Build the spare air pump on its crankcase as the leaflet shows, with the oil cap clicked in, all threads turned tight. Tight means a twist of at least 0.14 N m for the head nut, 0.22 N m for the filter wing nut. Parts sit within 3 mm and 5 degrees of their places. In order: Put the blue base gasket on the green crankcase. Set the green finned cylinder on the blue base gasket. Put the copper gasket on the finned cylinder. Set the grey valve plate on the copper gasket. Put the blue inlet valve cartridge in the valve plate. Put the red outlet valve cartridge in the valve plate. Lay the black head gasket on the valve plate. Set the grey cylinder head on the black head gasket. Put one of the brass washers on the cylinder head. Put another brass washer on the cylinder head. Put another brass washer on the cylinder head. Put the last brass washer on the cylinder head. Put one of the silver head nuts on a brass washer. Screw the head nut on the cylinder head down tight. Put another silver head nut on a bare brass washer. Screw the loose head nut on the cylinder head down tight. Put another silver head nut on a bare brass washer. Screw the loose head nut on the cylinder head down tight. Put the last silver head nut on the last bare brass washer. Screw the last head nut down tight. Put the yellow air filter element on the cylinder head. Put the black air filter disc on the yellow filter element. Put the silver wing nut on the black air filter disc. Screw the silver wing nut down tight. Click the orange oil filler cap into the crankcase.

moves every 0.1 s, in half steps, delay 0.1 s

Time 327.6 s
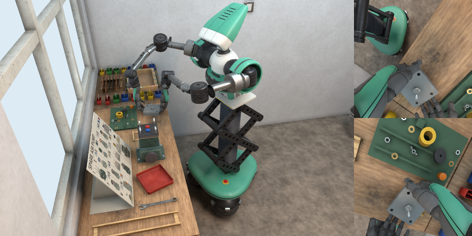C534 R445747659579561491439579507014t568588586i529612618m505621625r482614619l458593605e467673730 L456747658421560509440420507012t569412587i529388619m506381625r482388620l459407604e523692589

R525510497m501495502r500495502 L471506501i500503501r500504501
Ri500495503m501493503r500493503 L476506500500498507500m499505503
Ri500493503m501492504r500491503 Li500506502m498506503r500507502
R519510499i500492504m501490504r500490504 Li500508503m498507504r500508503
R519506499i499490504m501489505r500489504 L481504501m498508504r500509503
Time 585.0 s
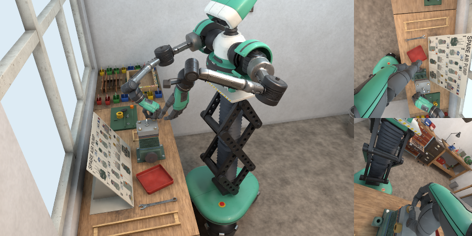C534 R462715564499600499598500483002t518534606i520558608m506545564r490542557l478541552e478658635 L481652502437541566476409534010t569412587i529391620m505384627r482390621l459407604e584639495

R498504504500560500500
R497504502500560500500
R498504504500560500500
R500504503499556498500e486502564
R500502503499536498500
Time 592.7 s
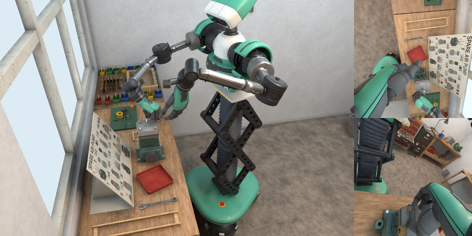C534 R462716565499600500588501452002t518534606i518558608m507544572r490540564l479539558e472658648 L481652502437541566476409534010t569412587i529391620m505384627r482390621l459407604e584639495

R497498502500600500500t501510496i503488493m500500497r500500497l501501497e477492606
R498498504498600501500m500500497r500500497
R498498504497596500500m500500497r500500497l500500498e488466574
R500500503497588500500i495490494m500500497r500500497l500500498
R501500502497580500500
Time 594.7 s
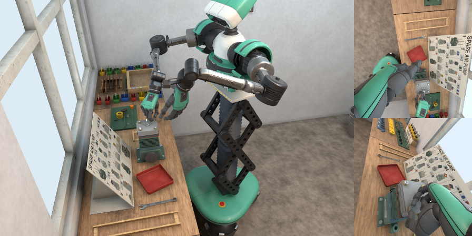C534 R462716566499600500462500408004t519533607i520558609m507545563r490542556l478542551e468656672 L481652502437541566476409534010t569412587i529391620m505384627r482390621l459407604e584639495

R502500499499420498500t500495501i501505500m500500501r500500501
R502498499499418498500t499494500i499508499m500499505r500499504l500499501
R502498499499418498500t499497500i498507499m500498507l501498505
R503500498500410500500t499500499i498503499m500498508r500499507l500499504e506518452
R503500498498402501500m500500506l500500504
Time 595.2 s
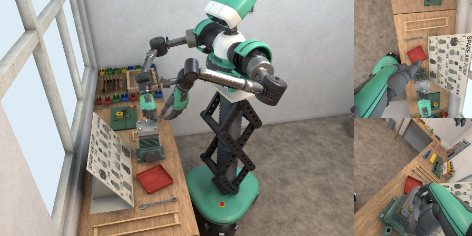C534 R462716566500600501542501409013t518527607i518567608m507543569r490541561l478540555e469658666 L481652502437541565476409535010t569412587i529391620m505384627r482390621l459407604e584639495

R503500498497394500500i499499500m500501504r500499504l501499504
R504500499500388500500m500501503r500500502e525500382
R504500499500384500500r500500502l501499503
R504500499500384500500
R506500501500418500500
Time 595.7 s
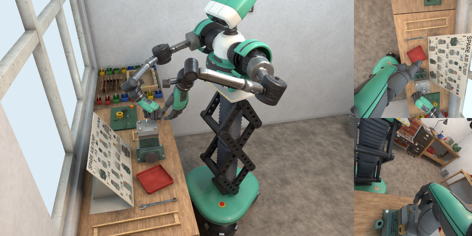C534 R462716565501600499598499478012t517528606i517567608m507544574r490540565l479539559e474659643 L481652502437541565476409534010t569412587i529391620m505384627r482390621l459407604e584639495

R504498502501464502500
hold
hold
R498500501501500502500
hold
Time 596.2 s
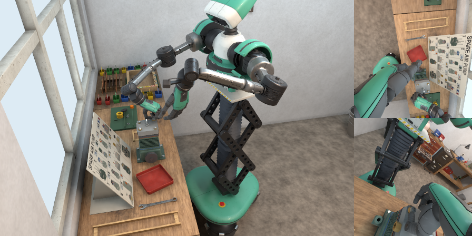C534 R463716565500600499600500505012t517528606i517567608m507544574r490540566l479539559e481657629 L481652503437541565476409535010t569412587i529391620m505384627r482390621l459407604e584639495

Rt500503500i500496500
R500498500t500505500i501495500
Ri501495500
Ri501495500
Rt500497500i500495500
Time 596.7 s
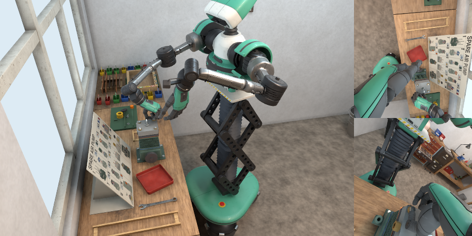C534 R463716565500600499600500505006t517532606i518562608m507544574r490540566l479539559e481657629 L481652502437541566476409534010t569412587i529391620m505384627r482390621l459407604e584639495

Ri500495500
Ri500495500
R500500500t500501500i500499499
Rt501504499i501498498m500500499r500500499l500500499
Rt501506498i501496497m500500497r500500497l500500497
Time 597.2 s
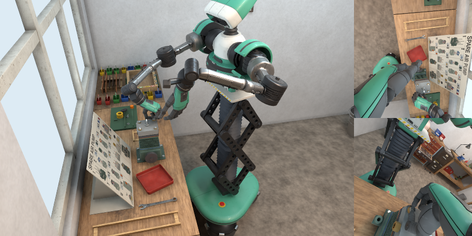C534 R463716565500600499600500505005t518531606i518557608m507544574r490540566l479539559e481657629 L481652502437541566476409534010t569412587i529391620m505384627r482390621l459407604e584639495

Rt501505498i501495497l501500497
Rt500505498i501493497m500500497r500500497
Rt500505498m500500497r500500497l501501498
Rm500500497l500500498
Rm500500497r500500497l500500498
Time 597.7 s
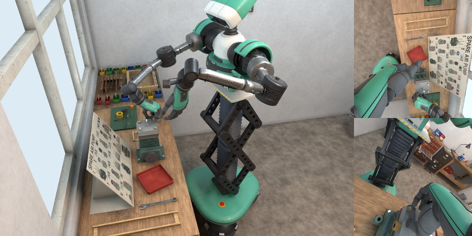C534 R463716565500600499600500505002t518533606i519557608m507544569r490540561l479540555e481657629 L481652502437541566476409534010t569412587i529391620m505384627r482390621l459407604e584639495

Rm500500497r500500497l500500498
hold
Rm500500497r500501497l500501498
hold
R500502500500506500500t500506497i501492496m500500497
R500502500500528500500m500501498r500501499l500501499
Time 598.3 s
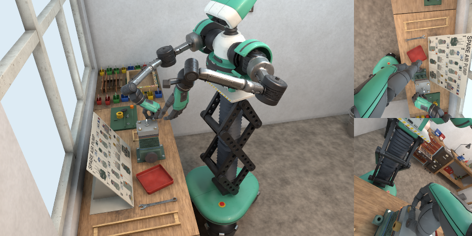C534 R463716565500600499600500503002t518533606i518557608m507544564r490541557l479540552e480657630 L481652502437541566476409534010t569412587i529391620m505384627r482390621l459407604e584639495

R498502501500550500500i502491495e461506563
R497502500500558500500r499501499l500501499
R497500500500560500500t501506496r499501499
R496500501500560500500
R496500501499560498500
